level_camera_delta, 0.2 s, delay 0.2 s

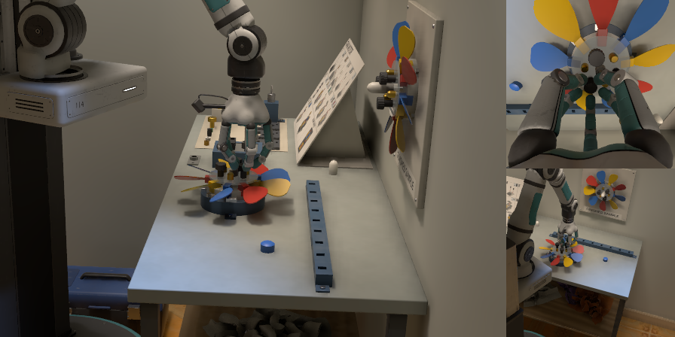R -3 509 1610, 0 100 0, 83 0 55, 28, tips 0 -22 147, 21 -7 147, 13 18 147, -13 18 146, -21 -7 146. Camera 614, 1 31 95, 100 -3 0

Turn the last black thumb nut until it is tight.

R499500500500405500501i500500500m500500500r500500500l500500500
